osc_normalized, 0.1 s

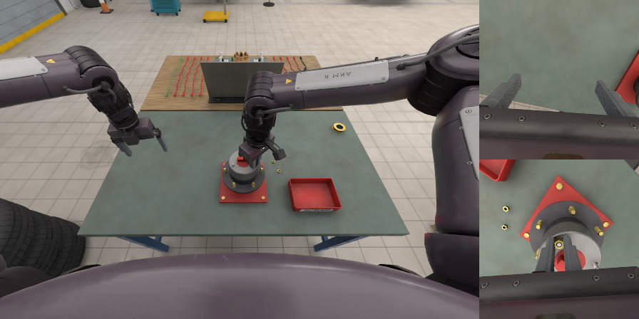R 459 -52 182, 0 -1 -100, -66 75 0, 12. L 494 322 216, 0 0 -100, 18 -98 0, 110. Base. Head 0 55. Camera 129 1 684, 57 0 -82, 0 -100 0

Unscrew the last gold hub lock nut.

[0.000, 0.000, 0.000, 0.007, 0.001, 0.344, 1.00, 0.000, 0.000, 0.000, 0.000, 0.000, 0.000, -1.00, 0.000, 0.000, 0.000, 0.000, 0.000]
